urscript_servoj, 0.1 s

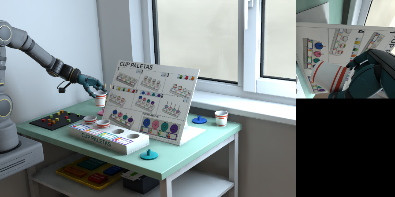R joints -9 6 -3 125 -87 52 55, 459 -129 161, -11 -83 -54, 99 -13 0, 30, tips 13 9 105, 13 67 106, 5 37 60. Torso joints 439. Base. Camera -685 -1383 640, 72 63 -29, 64 -76 -6
servoj([-0.1616, 0.1104, -0.0581, 2.1903, -1.5132, 0.9122, 0.9649])
rq_move(160)
set_thumb([0.013, 0.009, 0.105])
set_index([0.013, 0.067, 0.106])
set_middle([0.005, 0.037, 0.060])
set_torso([0.439])
set_base([0.000, 0.000, 0.0000])

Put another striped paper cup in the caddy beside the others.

servoj([-0.0584, 0.0726, -0.1521, 2.2504, -1.6281, 0.8027, 0.9955])
rq_move(170)
set_thumb([0.013, 0.011, 0.105])
set_index([0.014, 0.065, 0.106])
